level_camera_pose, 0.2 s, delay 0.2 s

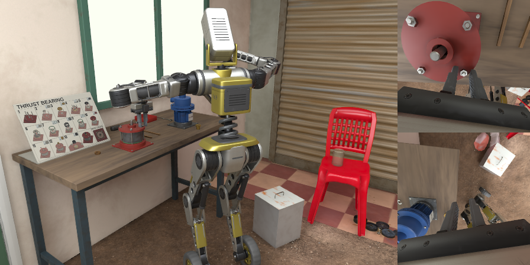R 187 329 2033, 0 100 0, 95 0 -30, 24. L -301 474 1620, 0 100 0, 71 0 70, 24. Base. Camera 591, 0 31 95, 100 0 0
R547582758500600500595500470024 L425619655500600500571500570024 B500500500

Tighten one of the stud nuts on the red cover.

L424615655500600500569500573024
